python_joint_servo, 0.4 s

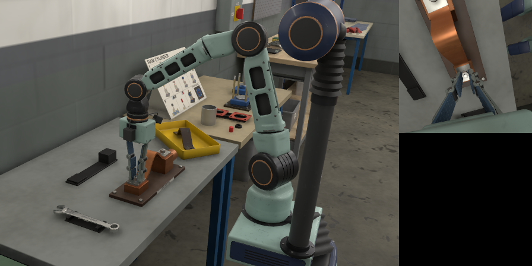R joints 26 15 34 112 -9 56 109, 446 30 70, 0 1 -100, -99 13 0, 18. Torso joints 252. Base. Camera -135 1114 704, 31 -88 -37, -93 -36 7
arm.servo_j([0.450, 0.254, 0.586, 1.962, -0.154, 0.972, 1.908])
arm.gripper.move(0.018)
torso.move(0.252)
base.move(0.000, 0.000, 0.000)

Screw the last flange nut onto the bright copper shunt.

arm.servo_j([0.445, 0.256, 0.586, 1.964, -0.166, 0.969, 1.911])
arm.gripper.move(0.033)
